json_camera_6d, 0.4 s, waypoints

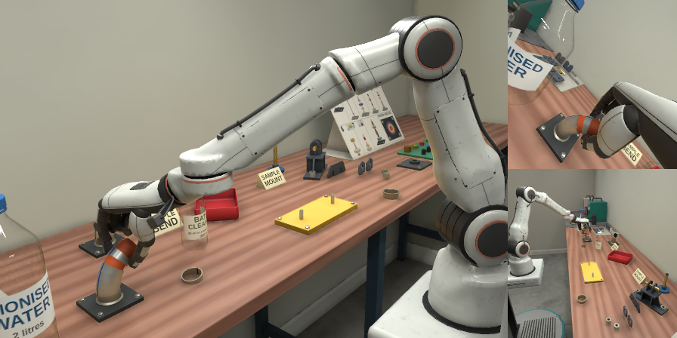R -269 169 931, -24 83 50, -87 -41 26, 24, tips 21 35 176, 21 98 178, 9 64 89, -14 61 80, -31 59 72. Base. Camera 525, -4 -96 -29
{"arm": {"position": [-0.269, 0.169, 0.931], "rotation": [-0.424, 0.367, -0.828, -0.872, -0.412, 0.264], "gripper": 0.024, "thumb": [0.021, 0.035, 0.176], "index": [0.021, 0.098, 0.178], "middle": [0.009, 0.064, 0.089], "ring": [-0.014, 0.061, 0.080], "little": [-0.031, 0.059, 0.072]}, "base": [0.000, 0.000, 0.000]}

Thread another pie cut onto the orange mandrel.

{"arm": {"position": [-0.277, 0.181, 0.924], "rotation": [-0.397, 0.522, -0.755, -0.909, -0.339, 0.244], "gripper": 0.009, "thumb": [0.022, 0.048, 0.174], "index": [0.023, 0.086, 0.175], "middle": [0.009, 0.063, 0.090], "ring": [-0.014, 0.062, 0.079], "little": [-0.030, 0.059, 0.072]}, "base": [0.000, 0.001, -0.001]}
